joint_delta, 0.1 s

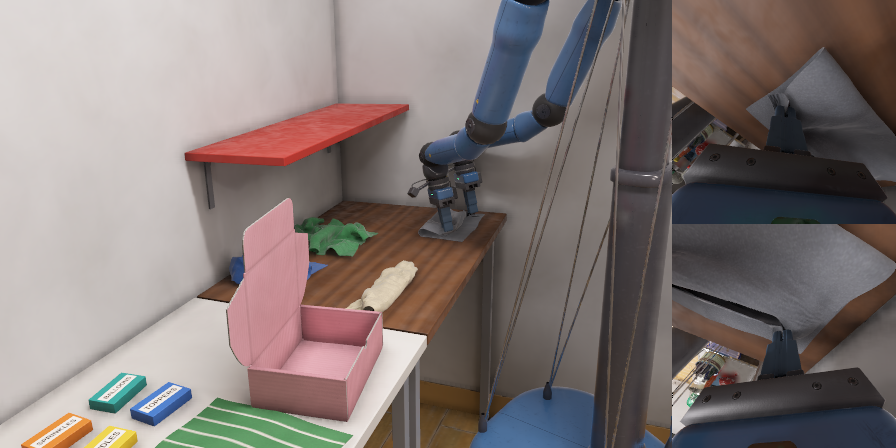R joints -2 16 58 -1 -88 128, 462 -208 30, -23 -2 -97, 79 -59 -17, 2. L joints -29 20 53 8 -83 -99, 427 -7 30, -22 -4 -98, 79 -60 -15, 3. Torso joints 841. Base. Camera -588 1535 642, 66 -69 -31, -73 -68 -5

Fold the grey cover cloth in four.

R501489515499509566502 L496487517491506439499 B500500500
